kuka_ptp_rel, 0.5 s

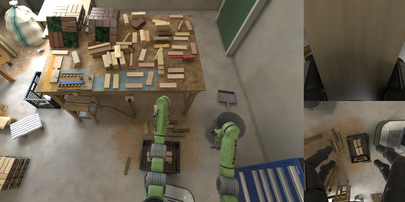R joints -6 6 70 40 111 159 -63, 559 -148 933, 0 0 -100, -100 0 0, 90, tips 18 -53 147, 18 53 147, -18 53 147, -18 -53 147. L joints 7 43 19 47 125 141 64, 659 264 899, 0 0 -100, -58 81 0, 43, tips 19 29 145, 18 -30 146, -18 -31 146, -18 29 146. Torso joints 667. Base. Camera 189 248 2091, 44 9 -89, 22 -97 2

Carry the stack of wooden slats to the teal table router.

R: PTP_REL {A1 -0.06, A2 -0.08, A3 0.12, A4 0.00, A5 -0.07, A6 0.05, A7 0.00}
R: GRIP(89.9)
L: PTP_REL {A1 0.04, A2 -0.10, A3 0.10, A4 0.06, A5 -0.04, A6 0.08, A7 -0.10}
L: GRIP(28.8)
SET_base({forward -3.9, left 11.2, turn_left -0.13})
